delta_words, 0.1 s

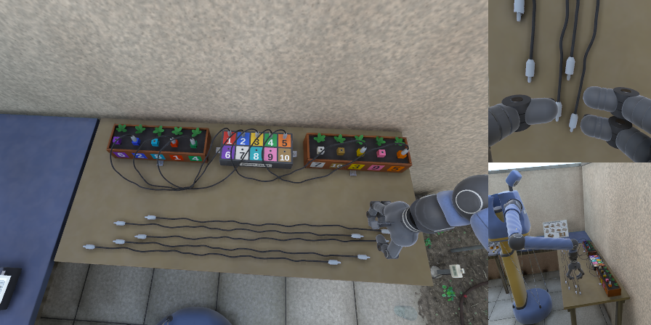R 391 816 133, -2 100 2, -1 -2 100, 23, tips 0 -23 158, 15 22 160, -15 22 160. Base. Camera 927, -1 91 41, 100 1 0

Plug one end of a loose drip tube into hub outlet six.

R left 8 down 36 tipnear 2 ccw 1 tipright 1 close 1i500500500m500500501 B500500500
